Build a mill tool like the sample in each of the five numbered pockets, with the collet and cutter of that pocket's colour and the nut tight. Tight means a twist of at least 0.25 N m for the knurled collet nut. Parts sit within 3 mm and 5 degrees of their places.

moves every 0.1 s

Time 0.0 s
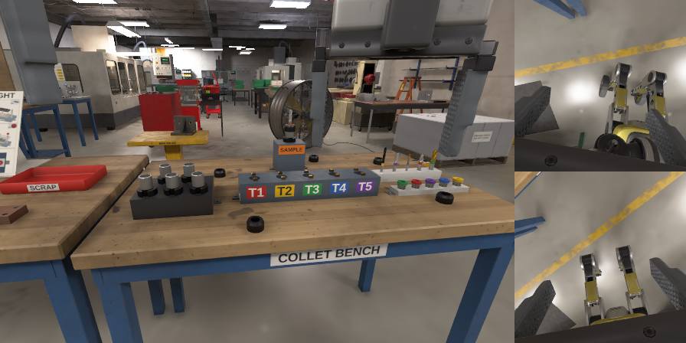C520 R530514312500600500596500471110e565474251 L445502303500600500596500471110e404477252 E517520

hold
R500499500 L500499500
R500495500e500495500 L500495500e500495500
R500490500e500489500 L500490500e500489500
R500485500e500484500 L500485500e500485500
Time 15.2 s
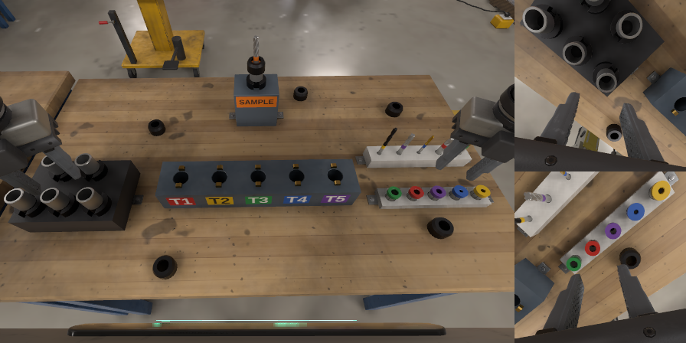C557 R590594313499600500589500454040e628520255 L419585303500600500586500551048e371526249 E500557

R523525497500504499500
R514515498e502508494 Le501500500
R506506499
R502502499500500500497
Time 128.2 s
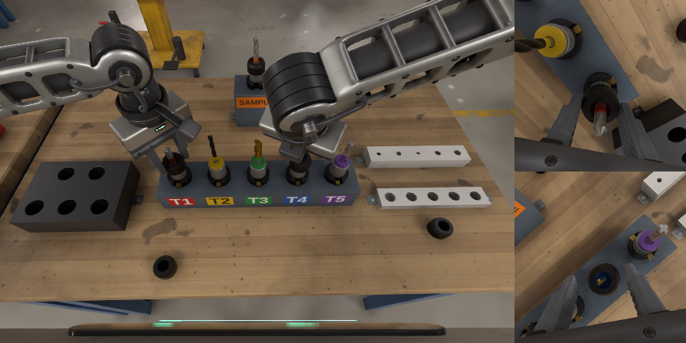C557 R521588323520590538589500454053e578516307 L459598321500600500421500439041e394540289 E500557

R499500500487500507500 L499501500500555500500
R499505499485500508500 L499501500500556500500e500493502
R499508498484500509500 L499501500500556500500
R499508499485500508500 L499501500500555500500
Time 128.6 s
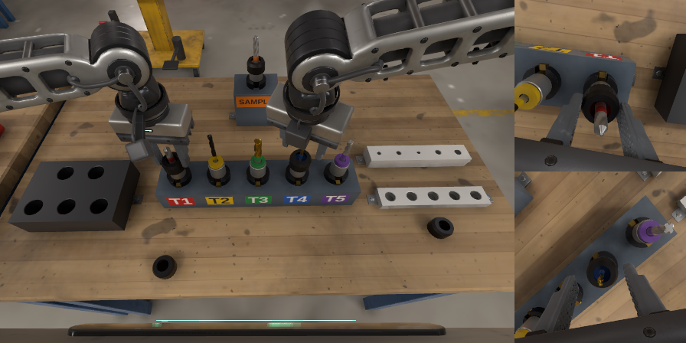C557 R520589323511597521589500454053e585518305 L459597321500600500400500508041e394537290 E500557

R499507499487500507500 L499501500500555500500
R499506499489500506500 L499501500500555500500
R500504499493500504500 L499501500500555501500
R500504500496500502500 L499501500500555501500e499493501
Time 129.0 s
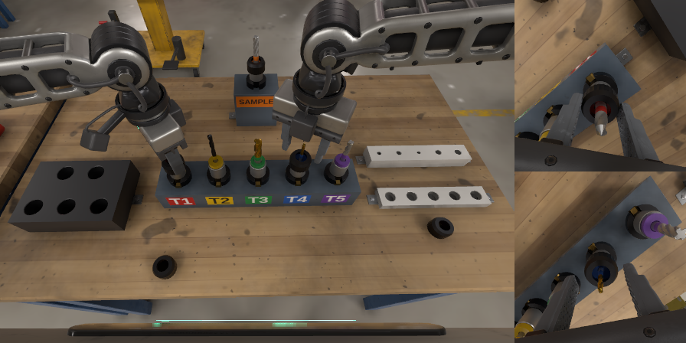C557 R520592322500600501589500454053e588522304 L459597321500600500447500585041e394536290 E500557

R500508500 L498501500500556500500
R500511500 L498501500500556500500
R500512500 L499501501500555500500
R499509500 L499501501500555500500
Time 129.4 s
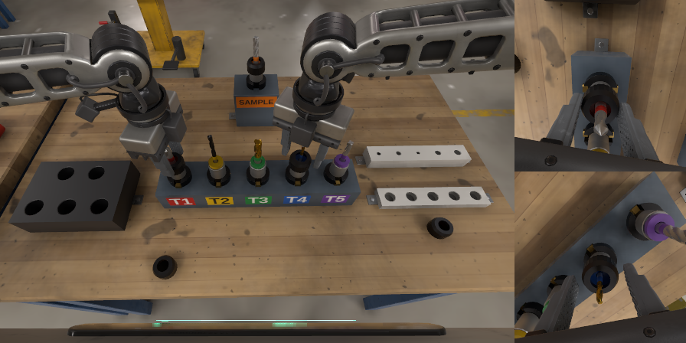C557 R520596323500600500589500454053e588524304 L459598321500600500527500596041e394534291 E500557

L499501501501555500500
L499501501501555500500
L499501501500556500500e499492501
L499501501500556500500
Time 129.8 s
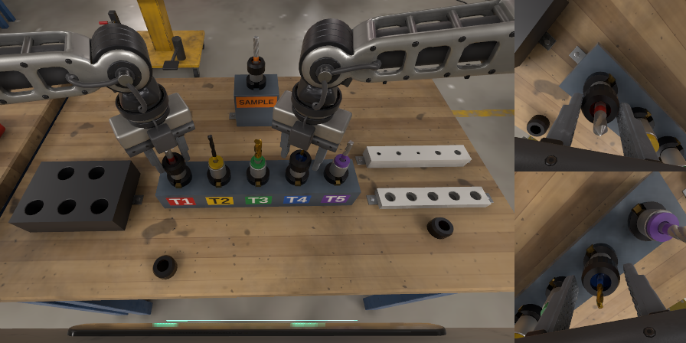C557 R520597322500600500589500454053e588525304 L459598321500600500584500554041e394532291 E500557

L499501501501555500500
L499501501501555500500
L499501501500555500500
L499501501500555500500
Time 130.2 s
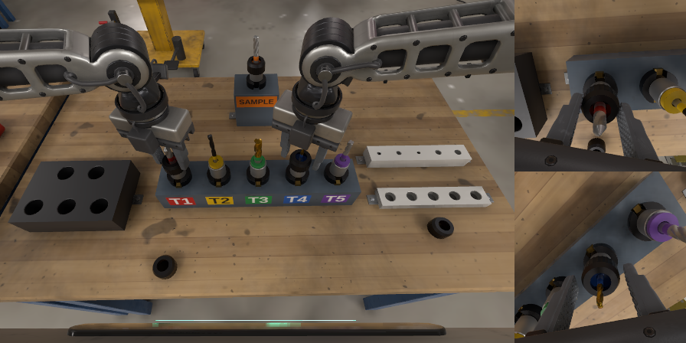C557 R520597322500600500589500454053e588525304 L459598321500600500596500474041e394530291 E500557

L500501501500556500500
L500501501500543500500
L500501501500521500500
hold
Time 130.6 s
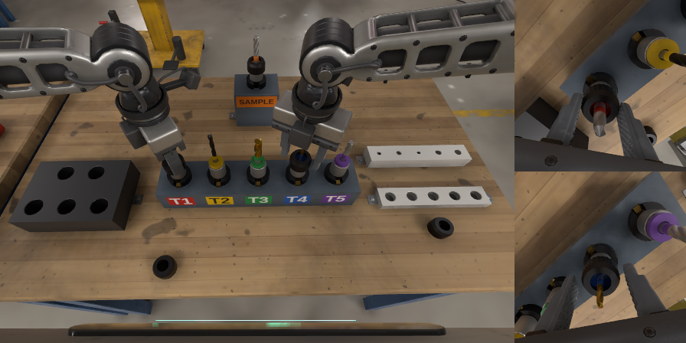C557 R520597322500600500589500454053e588525304 L459598321500600500557500418041e394530292 E500557

hold
R500500500500500500460 L500500501500500500511
R500500500500500500460
R500500501500500500460
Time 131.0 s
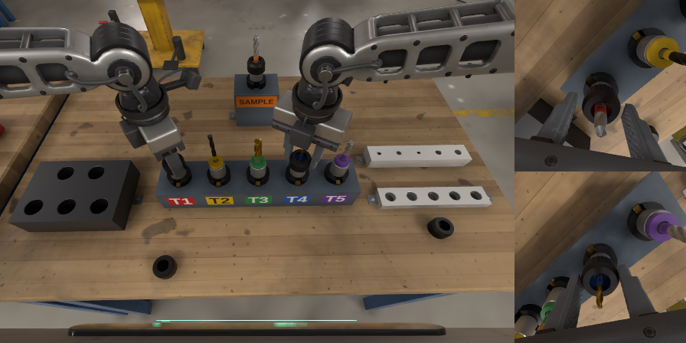C557 R520597322500600500589500454041e588525304 L459598321500600500556500417052e394530291 E500557

R500500501500500500490
R500500501500503500490 L500500500500496500500
R500500501500521500490 L500501500500478500500
R500500500500540500500 L500500500501458500500e499501499
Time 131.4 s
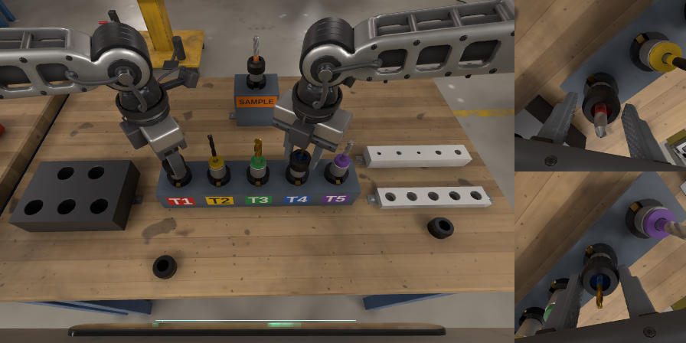C557 R520597322500600500586500449041e588525304 L459598321500600500561500421052e394530291 E500557

R500500500500549499500 L500500500501450500500
R500500500500551499500e498500501 L500500500500449500500
R500500500500551500500 L500500500500448500500
R500500500500550500500 L500500500500448500500e500501500
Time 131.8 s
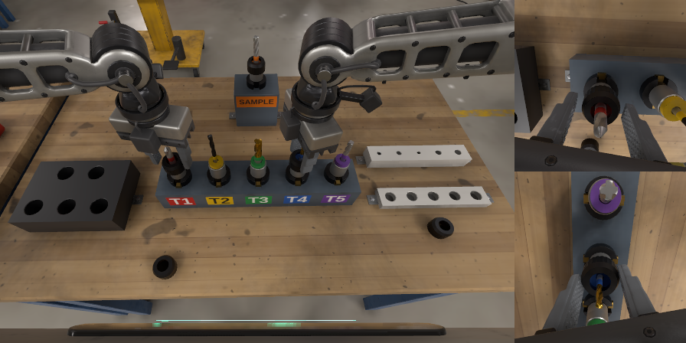C557 R520597322500600500521500402041e588525304 L459598321500600500600500493052e394531291 E500557

R500500500500550500500 L500500500500448499500
R500500500500551500500 L500500500500448499500
R500500500500551500500e500501500 L500500500500448500500
R500500500500551500500 L500500500500448500500
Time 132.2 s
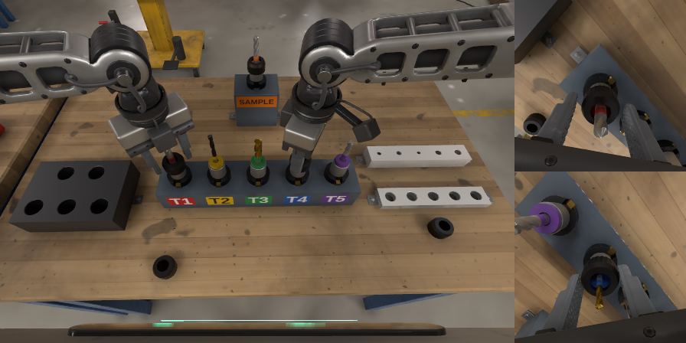C557 R520597322500600500448500415041e588526304 L459598321500600500575500566052e394532291 E500557

R500500500500551500500 L500500500500448500500
R500500500500551500500 L500500500500448500500e501502500
R500500500500551500500 L500500500500448500500
R500500500500551500500 L500501500500448500500
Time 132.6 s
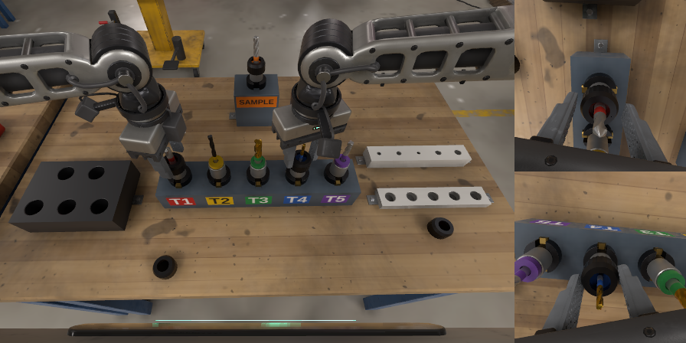C557 R520597322501600500403501475041e588528303 L459598321500600500507500600052e394534290 E500557

R500500500500551500500 L500501500500448500500
R500500500500550501500e502501499 L500500500500448500500
R500500500500550501500 L500500500500448500500
R500500500500551500500 L500500500500448500500e500501500
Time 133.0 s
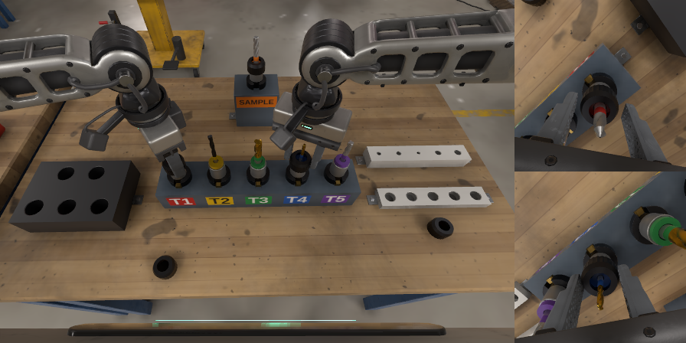C557 R521597322500600500413500549041e589529303 L459598321500600500434500575052e394537290 E500557

R499500500500551500500 L500500500500448500500
R499500500500551500500 L500499500500449500500
R499500500500551500500e500501500 L500500500500449500500
R499500500500547500500 L500500500500448500500
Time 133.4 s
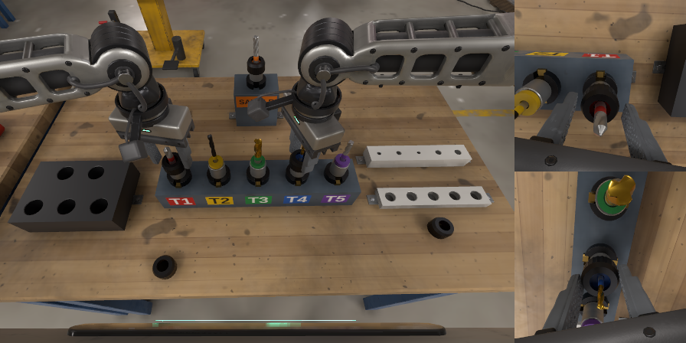C557 R520597322500600500471501596041e589530303 L459598321500600500400500508052e394537290 E500557

R499500500500529500500 L500500500500448500500
L500500500500448500500
R500500500500502501500 L500501499500448500500e501501500
L500500500500448500500
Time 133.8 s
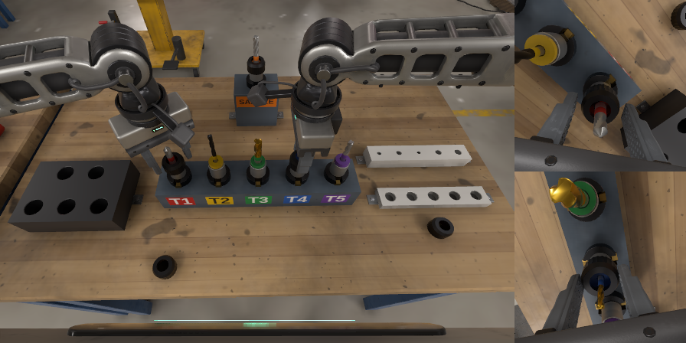C557 R521597322500600499497501600041e589531303 L459598321500600500424500435052e394539289 E500557

L500500500500448500500
L499500500499452500500
L500500500499470500500
L500500500500489500500
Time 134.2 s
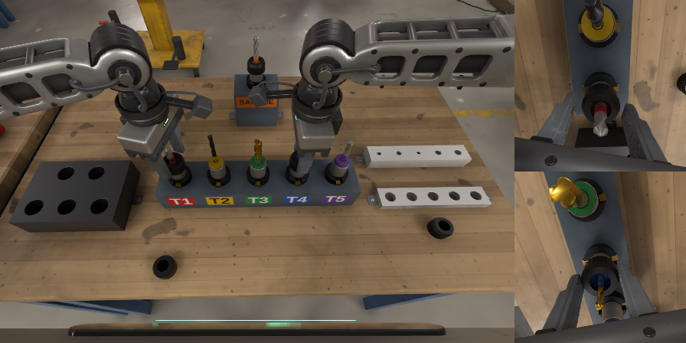C557 R521597322500600499497501600041e589531303 L459598321500600500479500402052e394541289 E500557

hold
R499500500501500500511 L500500500500500500460
L500500500500501500460
L500500500500501500460
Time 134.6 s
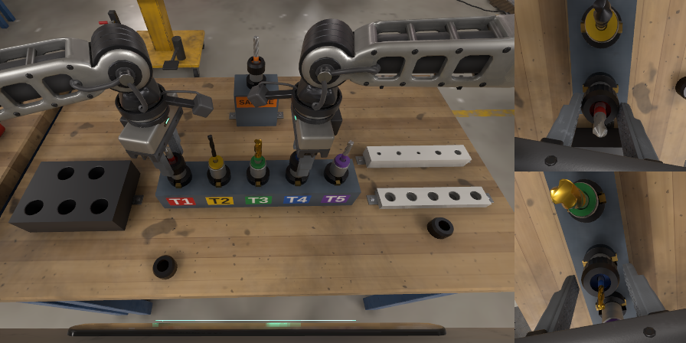C557 R520597322500600500497500600052e589531303 L459598321500600500480500402041e394541289 E500557

L500500500500500500490
R501500500500496500500 L500500500500503500490
R501500500500477500500 L500500500500522500490
R500500500500456500500 L500500500500543500500
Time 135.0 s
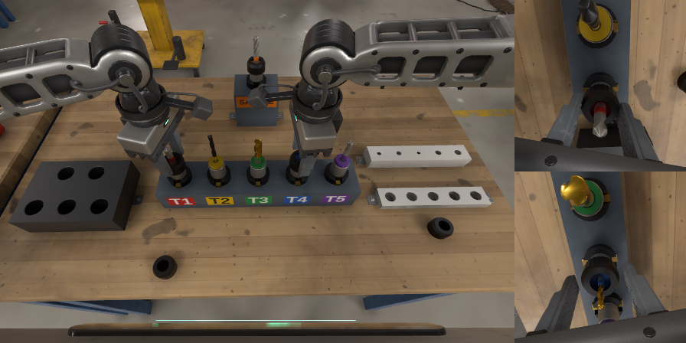C557 R520597322500600500483500599052e589531303 L459598321500600500467500406041e394541289 E500557

R500500500500446500500 L500500500500552500500
R500500500500445499500 L500500500500553500500
R500500500500445499500 L500500500500553500500e500493502
R500500500500445500500 L499500500500554500500
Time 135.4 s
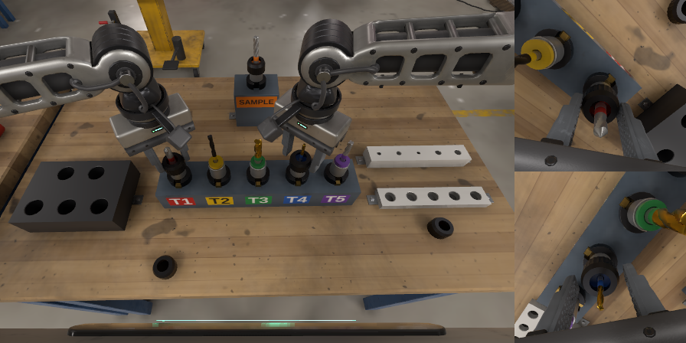C557 R520597322500600500416500555052e589530303 L459598321500600500410500457041e394539290 E500557

R500500500500445500500e499494501 L499500500500554500500
R500500500500444500500 L499500500500553500500
R499500500500444500500 L499500500500553500500
R500500500500445500500 L499500500500554500500
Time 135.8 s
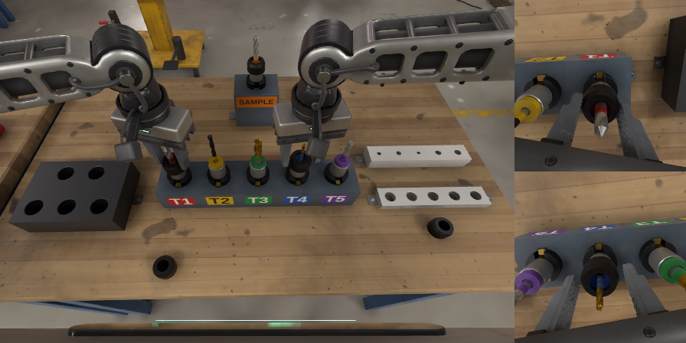C557 R520597322500600500403500474052e588528304 L459598321500600500406500535041e394537290 E500557

R500500501500445500500 L499500500500554500500
R500500500500445500500 L499500500500553500500e501493502
R500500500500445500500 L499500500500553500500
R500500500500445500500e498495501 L499500500500554500500
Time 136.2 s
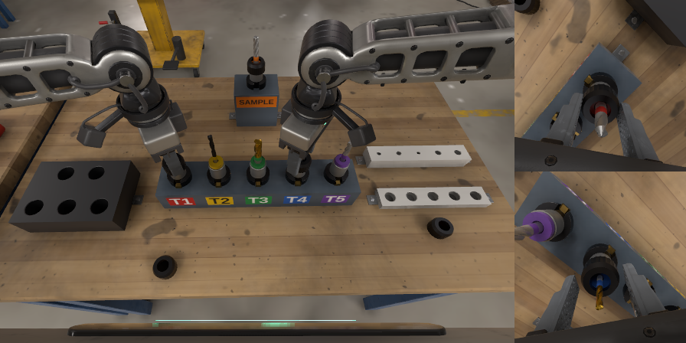C557 R520597322500600500454500411052e588527304 L459598321500600500461500592041e394535290 E500557

R499500500500445500500 L499500500500554500500
R499500500500444500500 L499500500500553500500
R500500500500444500500 L499500501500553500500
R500500500500445500500 L499500501500553500500
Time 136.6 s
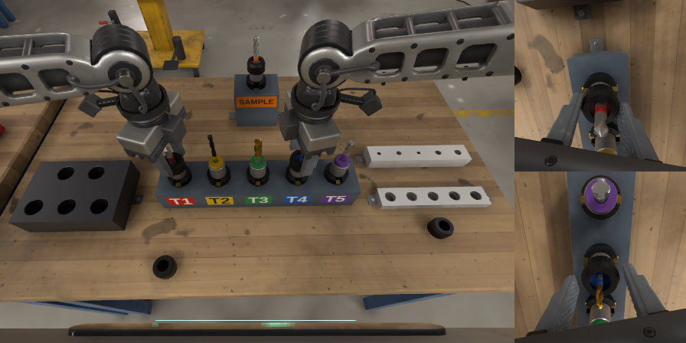C557 R520597322500600501535500406052e588526304 L459598321500600500540500592041e394534291 E500557

R500500500500445500500 L499500501500553500500e500494501
R500500500500445500500 L499500501501554500500
R500500500500445500500 L499501501501554500500
R500500500500445500500e499495501 L499500501501553500500
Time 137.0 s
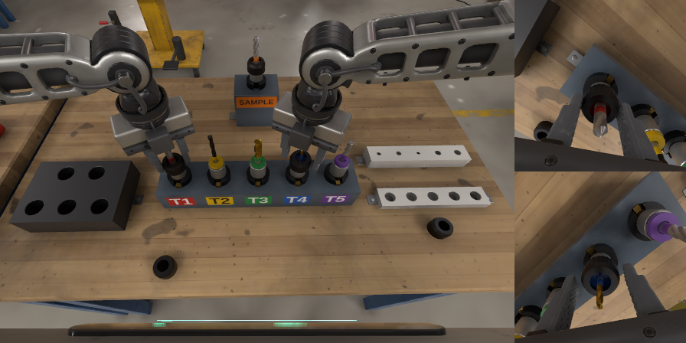C557 R520598322500600501588501453052e588525304 L459598321501600500590499544041e394532291 E500557

R500500501500445500500 L499500501500553501500
R500500501500445499500 L499500501500550501500
R500500500500445499500 L499500501500532500500
R500500500500444500500 L499500500500513500500
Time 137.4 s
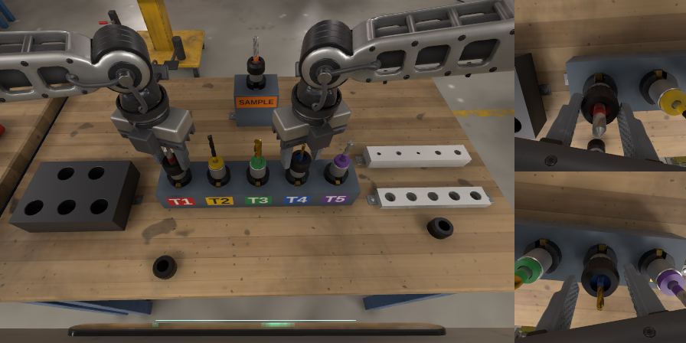C557 R520597322500600500590500543052e588524304 L459598321501600500596499471042e394531291 E500557

R500500500500444500500
R500500500500449500500
R499500500500468500500
hold
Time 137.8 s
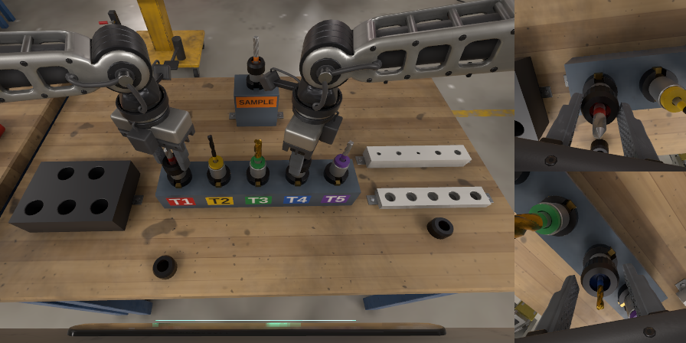C557 R520597322499600500542500591052e588524304 L459598321501600500595499469042e394531291 E500557

hold
R500500500500500500500
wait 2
R500500500500500500460
R500500500500500500460
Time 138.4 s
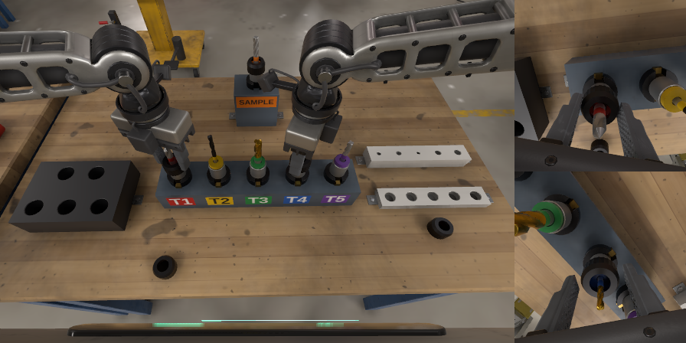C557 R520597322499600500540500592041e588524304 L459598321501600500595499469042e394531291 E500557

R500500500500500500460
hold
R500500500500504500500 L499501500500504500500
R500500500500523500500e500497500 L499501500500519500500
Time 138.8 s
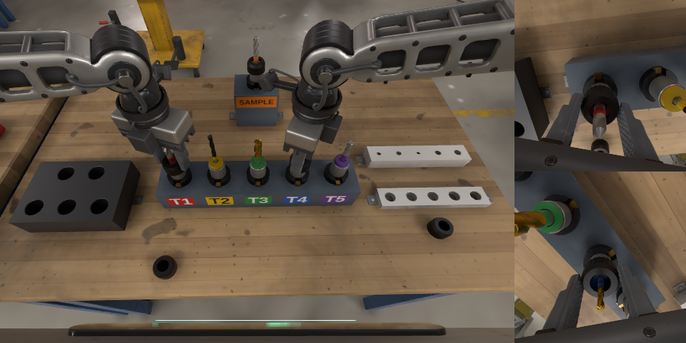C557 R520597322499600500542500591041e588524304 L459598321501600500595499467042e394531291 E500557

R500500500500544500500 L499501500500532501500
R500500500499554500500 L499501500500524501500
R500500500499555500500 L499500500500509500490
R500500500500555500500 L499500500500503501490
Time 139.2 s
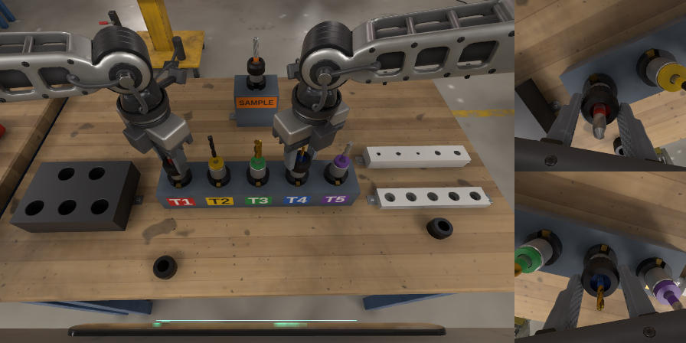C557 R520598322500600500592500539041e588524304 L459599321501600500581499441041e394531291 E500557

R500500500500555500500e500500501 L499500500500502501490
R500500500500556500500
R499500500500556500500
R499500500500555500500
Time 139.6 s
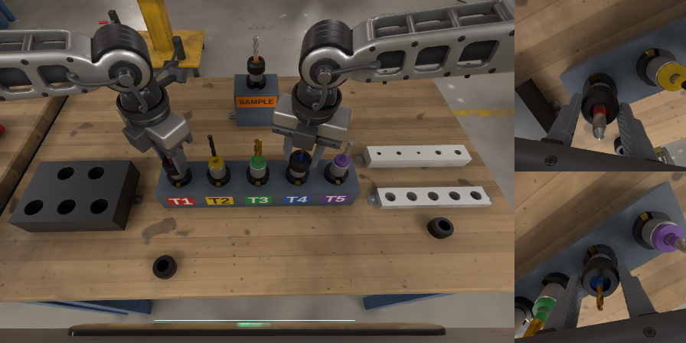C557 R520597322500600500591500458041e588524304 L459598321500600500581499441041e394531291 E500557

R499500500500555500500
R499500500500555501500e500499500
R499500500500555501500
R499500500500556500500
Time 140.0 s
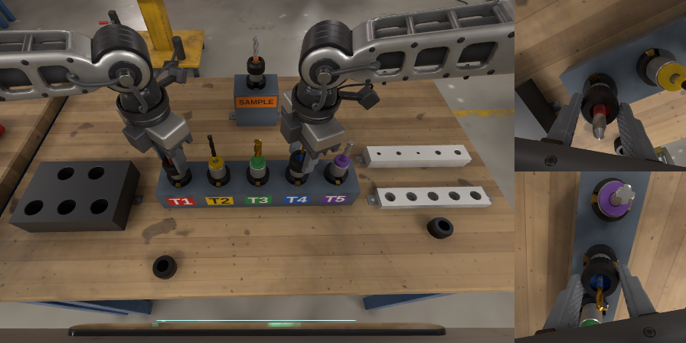C557 R521598322500600500530500405041e588525304 L459598321500600500581499441041e394531291 E500557

R499500500500556500500
R499500500500555500500
R499500500500555500500
R499500500500556500500
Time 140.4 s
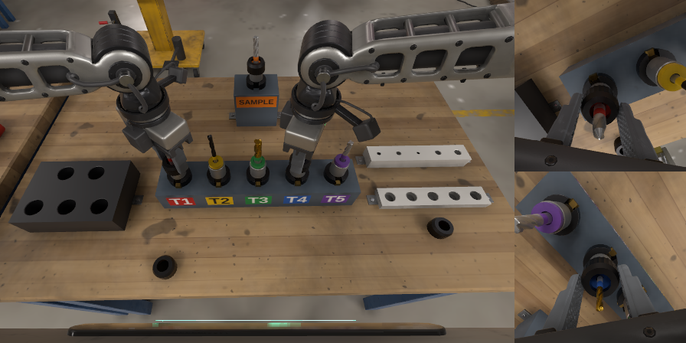C557 R520598322501600500450500414041e588527304 L459598321500600500580499441041e394531291 E500557

R499500501500556500500e500501500
R499500501500555500500
R499500501501555500500
R499500501501556500500
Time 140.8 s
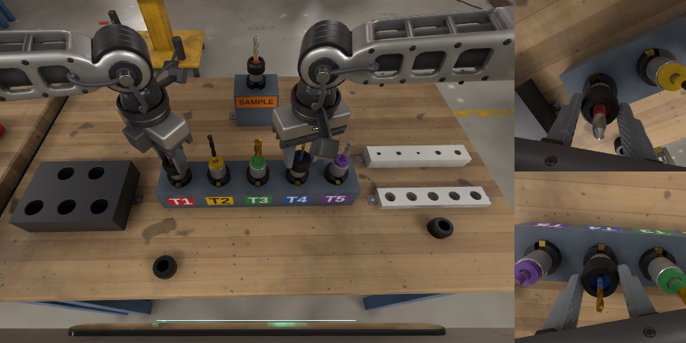C557 R520598322500600500402500479041e588528304 L459598321500600500580499441041e394531291 E500557

R500500501500556500500
R500500501500555500500e500500500
R500500501500555500500 Le499497500
R500500501500555500500
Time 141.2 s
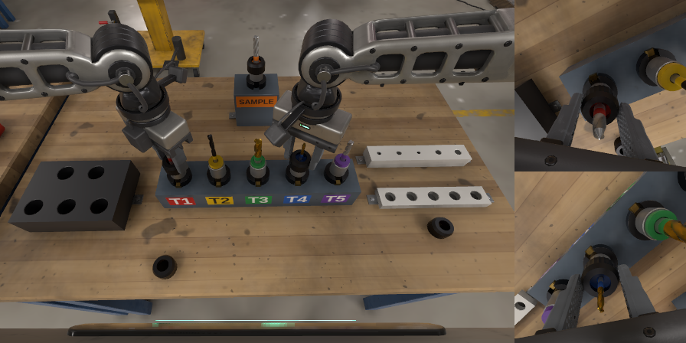C557 R520597322500600499419500559041e589529303 L459598321500600500580499440041e394530292 E500557

R500500501500556500500
R500500500500556500500
R500500500500551500500
R500500500500532499500
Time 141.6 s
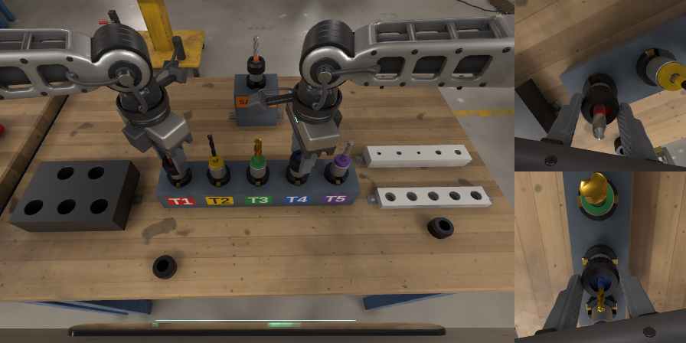C557 R520598322499600500487500599041e589531303 L459598321500600500580499440041e394530292 E500557

R500500500500512499500
R500500500500502500500
hold
R500500500500500500511 L499500500500500500512
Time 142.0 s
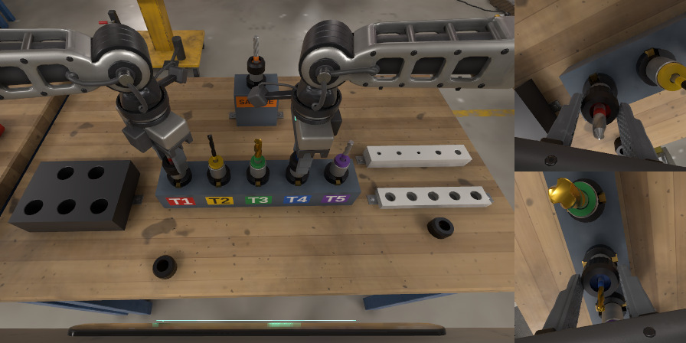C557 R520598322500600500497500600041e589531303 L459598321500600500580499440041e394530292 E500557

hold
hold
L500500500
R500500500500496500500 L500499500
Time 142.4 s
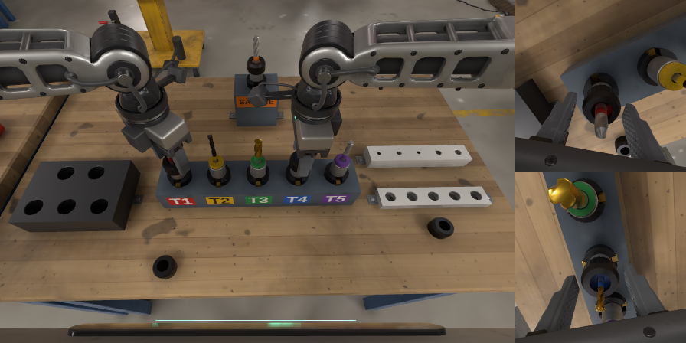C557 R520598322500600500497500600052e589531303 L459598321500600500580499440053e394530291 E500557

R500500500500477500500 L500494500
R500500500500456500500 L500488499
R500500500500446500500 L500485497500498500500
R500500500500445500500e499494501 L499485493500495500500
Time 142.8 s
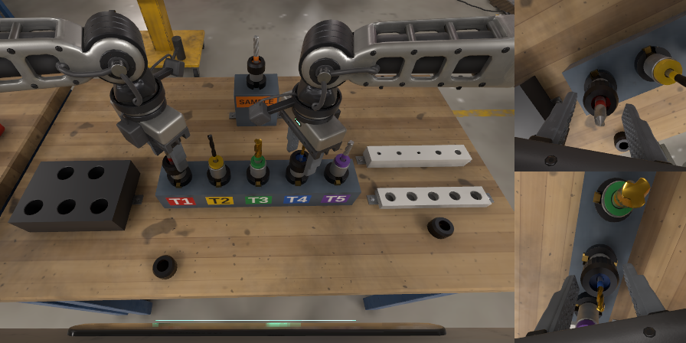C557 R520598322500600500446500584052e589531303 L459594320500600500581499441053e394528291 E500557

R500500500500445500500 L499492487500490500500
R500499500500444500500 L499500482500485500500
R500500500500444500500 L498506478500483500500
R500500500500445500500 L498509477500482500503
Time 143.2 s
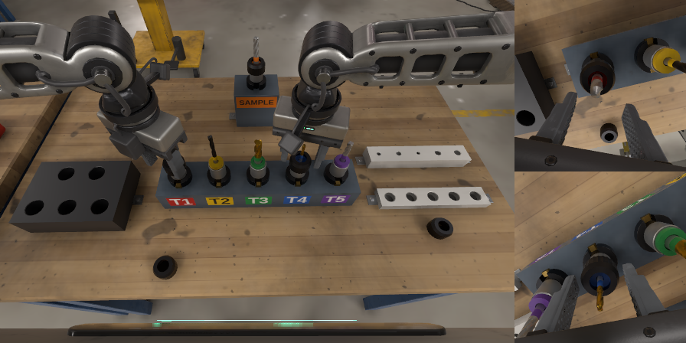C557 R520598322500600500401500516052e589529303 L458593313501600500591500459053e391528288 E500557

R499500500500445500500 L498511476500482500500
R500500500500445500500e499494501 L498512476500481500500
R500500500500445500500 L498513476500481500500
R500500500500445500500 L498513476499482500500
